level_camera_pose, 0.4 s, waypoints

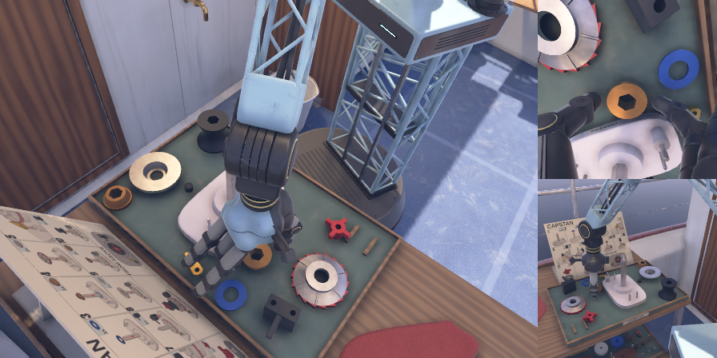R 23 651 327, 2 100 -3, -90 1 -44, 70, tips 0 -48 176, 30 123 158, 0 45 178, -30 123 158. Camera 699, 5 79 61, 100 -7 0
R506663332502600497410501456070t500500500i500500500m500500500r500500500

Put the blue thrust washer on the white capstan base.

R506663332502600497410501456069i500502498r500502498
